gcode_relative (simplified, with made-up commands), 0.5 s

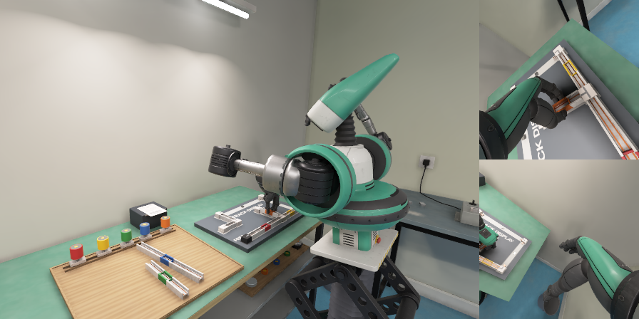R 329 -400 1265, 0 0 -100, 100 0 0, 96, tips 15 -12 123, 21 106 124, 4 106 125, -13 107 122, -28 104 102. L 399 -125 863, 0 18 -98, 0 98 18, 18, tips 15 -32 123, 24 -64 125, 7 -64 125, -10 -43 56, -22 -42 51. Base. Camera -231 833 1351, 64 -74 -21, -75 -66 3

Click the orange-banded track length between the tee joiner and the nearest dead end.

T2 G91 G1 X-0.4 Y6.3 Z-6.1 A-8.1 B-0.1 C0.0 S2.7
